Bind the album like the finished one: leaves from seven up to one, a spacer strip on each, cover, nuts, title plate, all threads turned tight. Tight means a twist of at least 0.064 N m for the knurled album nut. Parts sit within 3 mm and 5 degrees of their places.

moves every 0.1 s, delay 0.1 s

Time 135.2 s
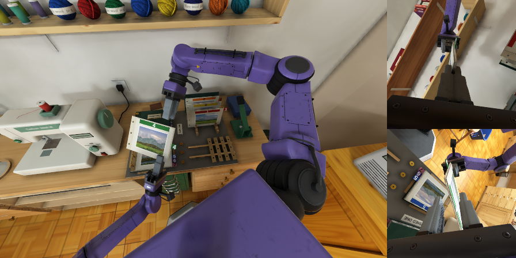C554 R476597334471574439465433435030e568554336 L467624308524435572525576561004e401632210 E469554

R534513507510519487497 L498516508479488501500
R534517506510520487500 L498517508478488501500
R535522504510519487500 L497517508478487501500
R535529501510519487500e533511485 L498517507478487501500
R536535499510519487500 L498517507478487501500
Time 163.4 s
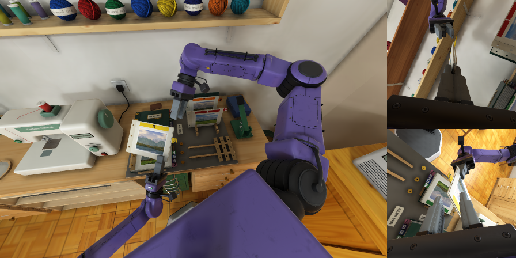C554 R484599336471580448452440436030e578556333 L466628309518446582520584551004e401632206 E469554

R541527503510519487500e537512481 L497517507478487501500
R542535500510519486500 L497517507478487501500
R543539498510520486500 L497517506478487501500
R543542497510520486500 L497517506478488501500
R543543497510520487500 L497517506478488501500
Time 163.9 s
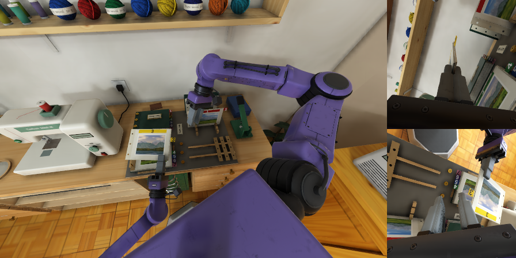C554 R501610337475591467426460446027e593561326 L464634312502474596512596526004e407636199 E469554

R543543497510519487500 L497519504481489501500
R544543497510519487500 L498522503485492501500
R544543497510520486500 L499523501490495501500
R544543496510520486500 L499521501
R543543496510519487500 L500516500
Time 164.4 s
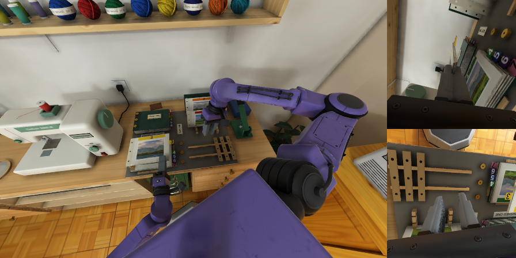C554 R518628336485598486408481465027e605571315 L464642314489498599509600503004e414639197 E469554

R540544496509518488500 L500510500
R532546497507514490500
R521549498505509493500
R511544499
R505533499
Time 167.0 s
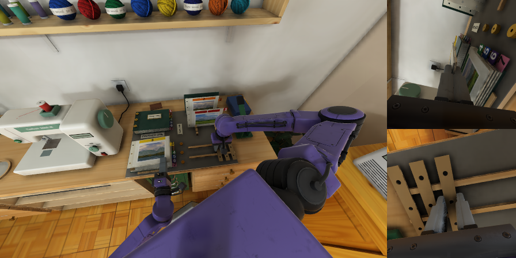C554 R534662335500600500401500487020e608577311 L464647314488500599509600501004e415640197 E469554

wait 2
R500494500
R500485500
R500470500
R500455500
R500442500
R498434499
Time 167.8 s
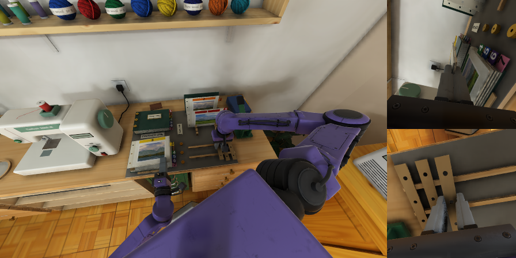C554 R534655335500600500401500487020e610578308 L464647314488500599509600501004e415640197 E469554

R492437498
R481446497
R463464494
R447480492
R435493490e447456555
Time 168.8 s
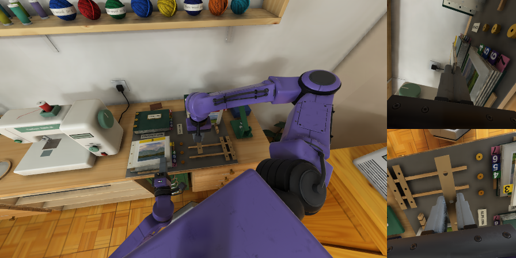C554 R502631331502600500401502487020e584559331 L463647314488500599509600501004e415640197 E469554

R426507487e422491518
R426511487e423497512
R427516487e424504507
R427519488e425507501
R428520488e427512496
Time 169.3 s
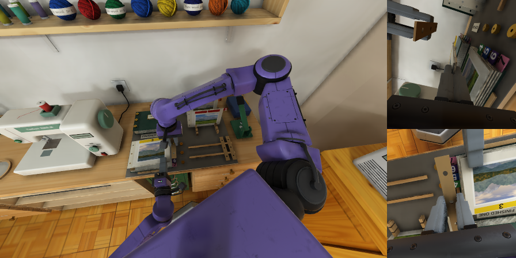C554 R473634326501600500401501487020e552555339 L464647314488500599509600501004e415640197 E469554

R428521488e429517491
R432520489e434519487
R438519490e441519484
R454514492e457515486
R471509495
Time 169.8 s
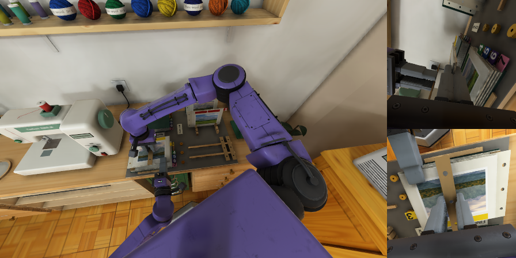C554 R446642322501600500401501487020e524561335 L464647314488500599509600501004e415640197 E469554

R485504498
hold
hold
hold
hold
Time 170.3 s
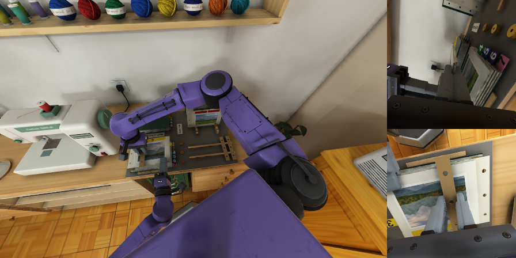C554 R438644321500600500401500487020e517563333 L464647314488500599509600501004e415640197 E469554

hold
L501500500500499500500
L501502501
L501505501
L501509501
L501511500
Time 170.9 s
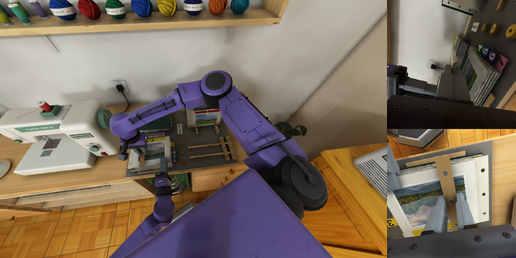C554 R438644321500600500401500487020e517563333 L464648315487500599509600501004e416640197 E469554

L500511500
L500509500
L500506500
hold
hold
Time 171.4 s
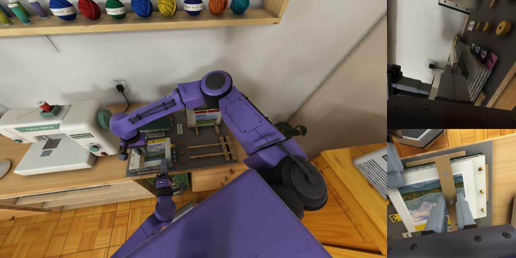C554 R438644321500600500401500487020e517563333 L464651315487500599509600501004e417640197 E469554

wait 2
L500503500
L500506500
L500508500
L500507500
L500505500
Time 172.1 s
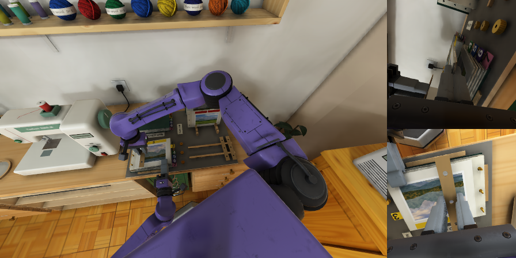C554 R438644321500600500401500487020e517563333 L464653315487500599509600501004e417641197 E469554

L500502500500500500510
L501501500
L504500499
L512500499
L522500498
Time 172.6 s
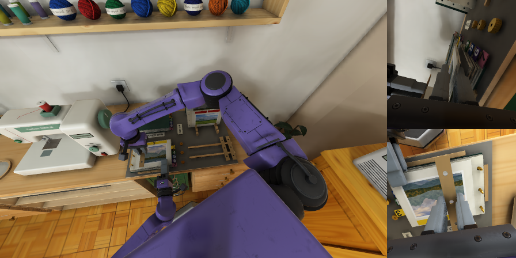C554 R438644321500600500401500487020e517563333 L464654315487500599509600501014e417641198 E469554

L531500497
L536500493
L535498484
L530497475
L521496473e511501483
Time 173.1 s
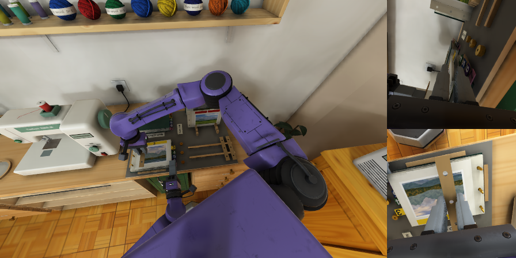C554 R438644321500600500401500487020e517563333 L475654312487500599509600501014e424643199 E469554

L513497476
L507498485
L503499492
hold
hold
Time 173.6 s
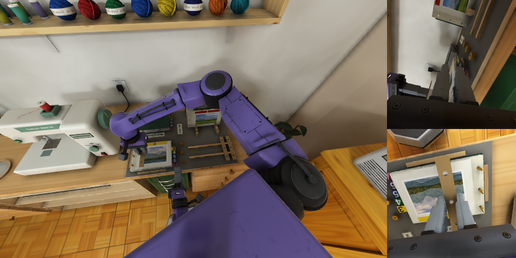C554 R438644321500600500401500487020e517563333 L481653304487500599509600501014e427643193 E469554

hold
R493501501
R484503501
R471506502
R461508503e467518482
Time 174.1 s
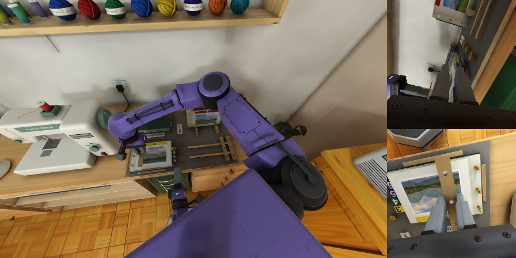C554 R436644321500600500401500487020e516564332 L481653304487500599509600501014e426643193 E469554

R459511503
R465514503500499501500
R477516502
R488518501
R495517501
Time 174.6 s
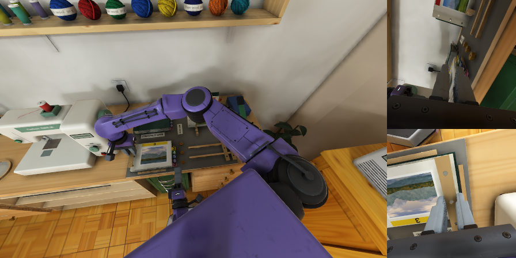C554 R423649322500600500401500486020e504571325 L481654304487500599509600501014e427643193 E469554

R498516500
R499514500
R500512500
R500509500
hold
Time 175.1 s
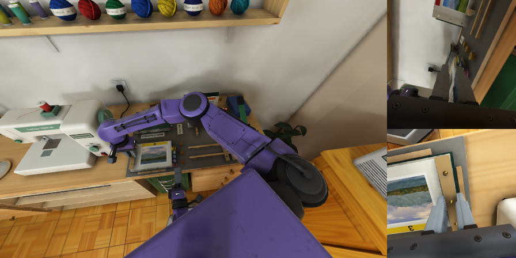C554 R422655322500600500401500486020e502574324 L481653304487500599509600501014e427643193 E469554

R500503500
hold
hold
hold
R500502500
R500504500
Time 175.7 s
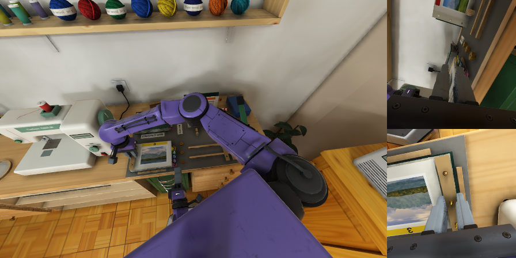C554 R422656322500600500401500486020e502575323 L481653304487500599509600501014e427643193 E469554

R500505500
R500504500
hold
R500501500500500500510
R500500500500500500508
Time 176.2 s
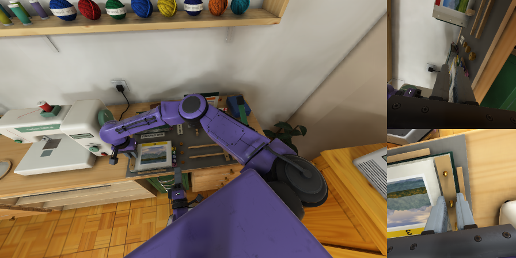C554 R422658322500600500401500486020e501576323 L481653304487500599509600501014e427643193 E469554

hold
hold
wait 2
R500492500e503498502
R502482501500500500488e505493505
R510471507500496500500
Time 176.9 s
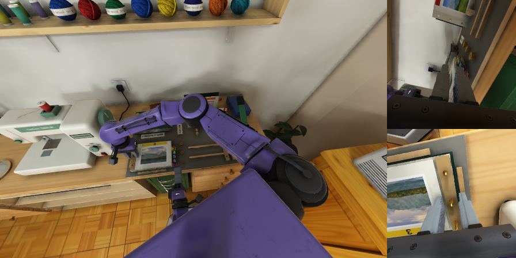C554 R422657322500600500401500486027e501576323 L481653304487500599509600501014e427643193 E469554

R520464516500492500500
R532463526500486500500
R543465534500482500500e545480528
R550468539500478500500e552483528
R554469541500477499500e557489526
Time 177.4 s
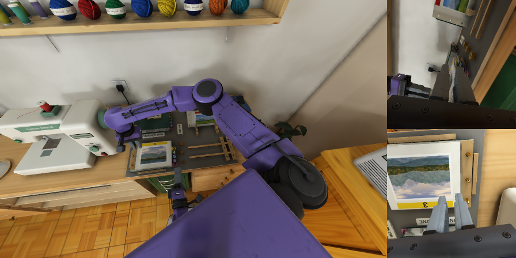C554 R432643331499600500404500472016e511568330 L481653304487500599509600501014e427643193 E469554

R554470542500476499500
R555470543500477499500 L500500500
R555470543500477499500e555492513
R555470543500476499500e553496510 L499499500501500500522
R555470543500476500500 L497493499503501500500
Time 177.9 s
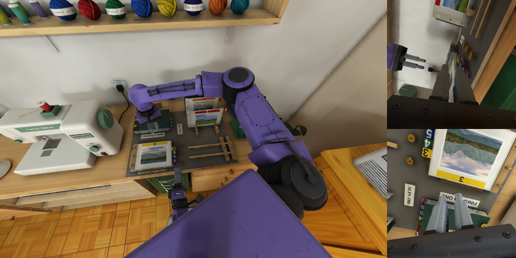C554 R453631347500600500418500443016e534563339 L481653304487500599509600501014e427643193 E469554

R555472543500476500500 L494486498507503500500
R556477543500476499500e547501501 L489474495512507500500
R557484544500476499500 L485465494517510500500
R558491545500475499500 L482461494520512499500
R558496546500475499500 L483464495521513499500
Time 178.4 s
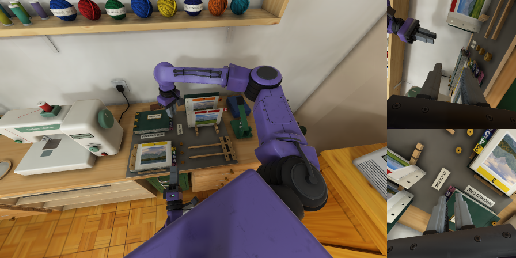C554 R475622364499600500441500419016e554563341 L477645303494486599510599514036e420641193 E469554

R559499546500475499500e536511495 L484471496522513499500
R559501546500475500500e534514494 L486478498522513500500
R559502546500475500500e531513493 L486484499523513500500
R559501546500474500500e525510494 L487486499523513500500
R559501546501474499500e520509495 L487487499523513499500
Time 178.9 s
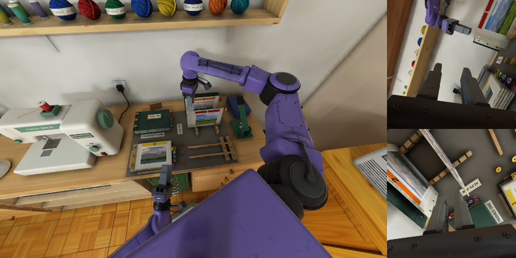C554 R498621382499600499472499404016e569567338 L471635302511458590516590540036e406635198 E469554

R559501546501475499500e518508494 L487487499522514499500
R557502544501476499500e513509496 L487487498521513500500
R552501541500477500500 L488489498520512500500
R540501531500482500500 L491492498515509500500
R526501520500488500500 L494495499510506499500
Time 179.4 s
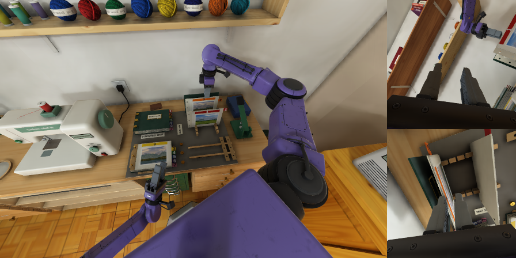C554 R521622400500600499505499400016e575571337 L466630301525434571525575561036e400632205 E469554

R513500510
L498498499503501500500
hold
hold
R500500500
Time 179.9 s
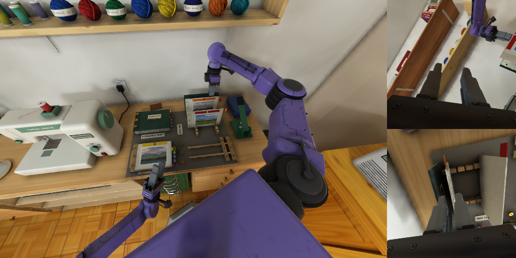C554 R526622404500600500513500401016e575572336 L465629301527429565528570565036e400632208 E469554

hold
R500501500
R500505499
R500512499
R500520499
R500526499
R500524500
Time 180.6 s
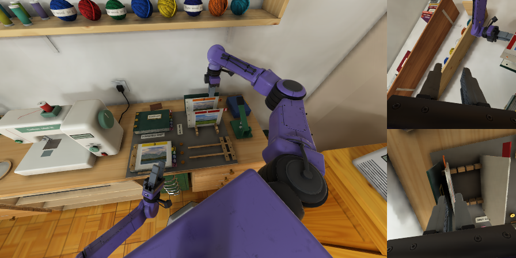C554 R526625404500600500513500401016e576572336 L465629301527429565527570565036e400632208 E469554

R500518500
R500511500
L500500500
hold
hold
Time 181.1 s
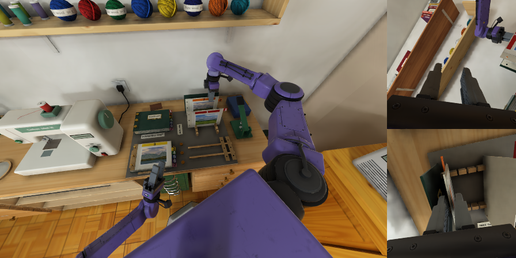C554 R526632404500600499513499401016e576574336 L465629301527429565527570565036e400632208 E469554

R500500500501500500484
hold
hold
hold
hold
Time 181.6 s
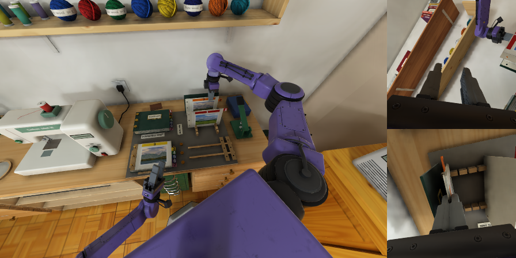C554 R525633404500600501513501401004e576574336 L465629301527429565527570565036e400632208 E469554

hold
R500493499
R499485499
R493474498
R483467497e489490504
R467466495e478489508
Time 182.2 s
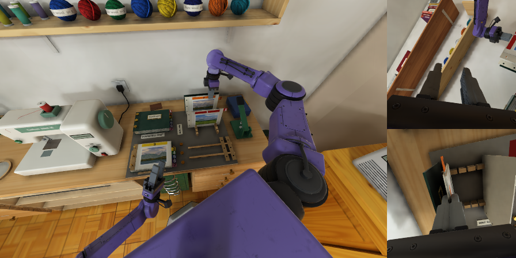C554 R524628403500600500513500401004e576573336 L465629301527429565527571565036e400632208 E469554

R451470493e468491510
R438478492e457491512
R431487491e452492510
R427494490e447495508
R426497490e441497506
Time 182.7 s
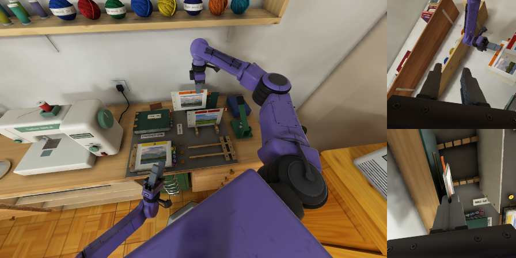C554 R504618401500600500513500401004e563569340 L465629301527429565527570565036e400631208 E469554

R426498489e438497502
R426499489e433500498
R428498488499500501500
R433498484498501501500
R449495474494504501500
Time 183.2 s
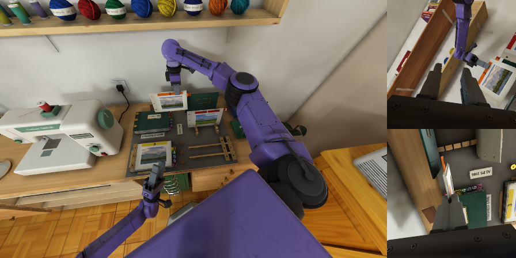C554 R475617397500600499512499401004e538568340 L465629301527429565527570565036e400632208 E469554

R468493461490507502500
R487489449485510502500
R500488441481512503500e531498508
R507487436478513503500
R509486434477513503500
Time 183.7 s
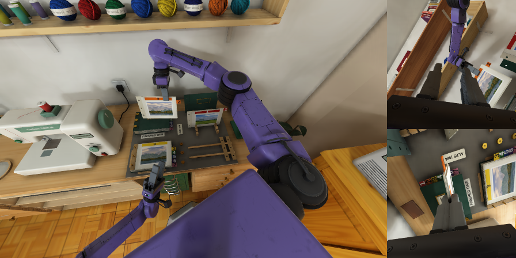C554 R464614380496599483501483401004e532566339 L465629301527429565527570565036e400631208 E469554

R509485433477514503500
R509484433476514503500e542500503
R510484433476514503500e541503502
R509484434476513503500e540506500
R509484434477513502500e538507499
